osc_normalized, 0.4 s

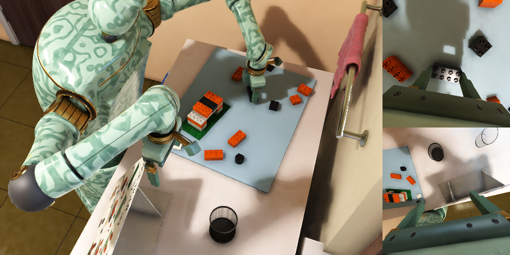R 442 -266 1051, 0 0 -100, 0 -100 0, 110. L 519 295 725, -1 0 -100, 50 -87 0, 63. Base. Camera 701 -678 1868, -24 53 -82, 92 38 -2

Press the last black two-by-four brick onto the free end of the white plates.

[0.000, 0.000, 0.000, 0.000, 0.000, 0.000, -1.00, -0.204, -0.290, 0.361, -0.006, 0.004, 0.277, 0.04, 0.000, 0.000, 0.000]
